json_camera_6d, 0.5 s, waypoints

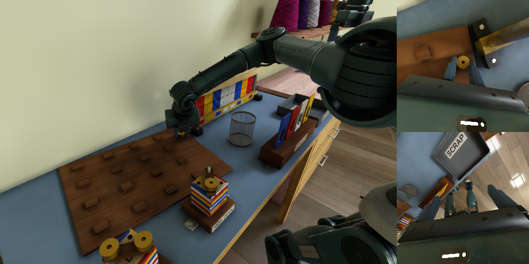R 515 -297 738, -2 84 54, 96 -14 25, 110. L -63 5 761, -10 53 84, 98 -9 18, 28. Base. Camera 439, 2 -84 -53
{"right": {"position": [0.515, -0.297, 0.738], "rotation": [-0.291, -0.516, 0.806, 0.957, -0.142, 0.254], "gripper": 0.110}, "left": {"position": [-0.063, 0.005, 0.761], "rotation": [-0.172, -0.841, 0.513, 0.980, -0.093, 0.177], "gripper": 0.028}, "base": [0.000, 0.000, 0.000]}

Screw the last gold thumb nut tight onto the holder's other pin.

{"right": {"position": [0.515, -0.295, 0.738], "rotation": [-0.290, -0.516, 0.806, 0.957, -0.142, 0.254], "gripper": 0.110}, "left": {"position": [-0.057, -0.154, 0.643], "rotation": [-0.397, -0.804, 0.443, 0.893, -0.227, 0.389], "gripper": 0.014}, "base": [0.000, 0.000, 0.000]}
